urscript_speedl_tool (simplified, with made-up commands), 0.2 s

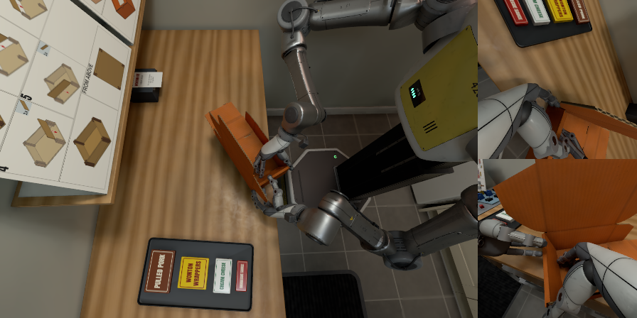R 158 768 234, 31 83 -46, -95 30 -9, 98, tips 10 -4 135, 24 111 135, 7 110 135, -13 115 130. L 103 729 171, -34 24 91, 43 -82 37, 78, tips 12 -12 134, 27 -98 135, 14 -113 134, -11 -87 131. Base. Camera 814, 3 94 34, 100 -3 0

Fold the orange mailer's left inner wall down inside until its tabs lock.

right: speedl(in_tool([0.016, 0.012, 0.004, -0.11, 0.03, 0.17]), a=5)
right: rq_move(52)
right: set_thumb([0.000, -0.010, 0.000])
right: set_index([-0.001, 0.005, -0.003])
right: set_middle([0.000, 0.000, 0.000])
right: set_ring([0.006, -0.009, 0.000])
left: speedl(in_tool([0.039, -0.013, 0.020, -0.22, -0.33, 0.06]), a=5)
left: rq_move(102)
left: set_thumb([0.000, 0.000, 0.000])
left: set_index([0.000, 0.000, 0.000])
left: set_middle([0.000, 0.000, 0.000])
left: set_ring([0.000, 0.000, 0.000])
set_base([0.000, 0.000, 0.00])
